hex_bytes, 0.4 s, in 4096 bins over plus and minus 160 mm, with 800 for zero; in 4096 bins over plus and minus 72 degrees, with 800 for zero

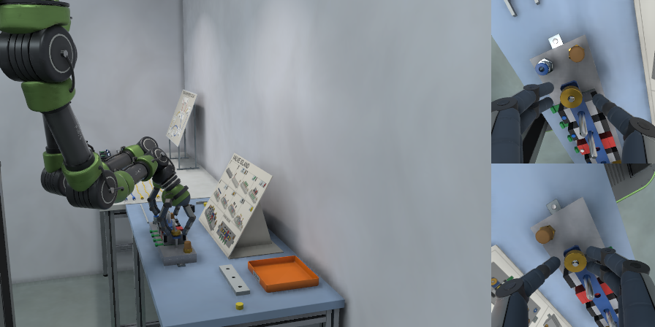R -223 564 1623, -1 100 2, -99 -1 10, 35, tips 0 -26 146, 12 26 147, -12 26 147. L -288 563 1834, 0 100 0, 98 0 -18, 53, tips 0 36 145, 12 -34 147, -12 -35 146. Base. Camera 1453, 0 21 98, 100 0 0

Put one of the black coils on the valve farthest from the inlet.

8127FF68A800800800B838008008008008008008008008007FF8006AF800800800932800800800800800800800800800800800800
